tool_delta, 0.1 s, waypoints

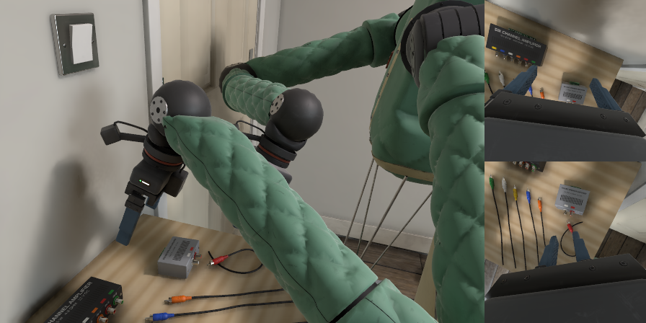R 9 364 574, -44 89 -15, -31 1 95, 29. L -156 352 538, -36 93 6, 17 1 98, 102. Camera 473, 2 41 91, 100 -5 0

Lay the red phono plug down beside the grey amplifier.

done
